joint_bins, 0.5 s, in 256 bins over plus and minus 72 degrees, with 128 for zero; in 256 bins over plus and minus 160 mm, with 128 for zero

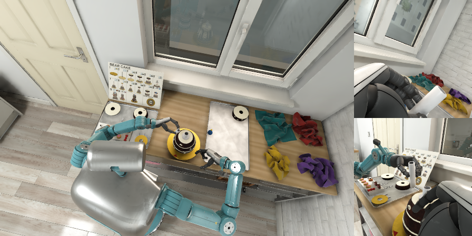R joints 14 66 13 111 123 -84 -8, 364 -292 224, -38 54 -75, 72 69 13, 48, tips 15 4 125, 15 90 125, 6 44 74. L joints 48 21 -46 117 46 -43 74, 469 -92 235, -15 -93 -34, -97 21 -14, 15, tips 15 -31 124, 23 -61 125, 6 -61 125. Torso joints 259. Base. Camera -2 -239 1263, 47 15 -87, 42 -90 7

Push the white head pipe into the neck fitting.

128 128 128 128 128 128 128 127 128 128 128 128 128 128 128 128 128 125 104 128 120 90 126 170 1 128 128 128 128 128 128 128 128 128 128 128 128 128
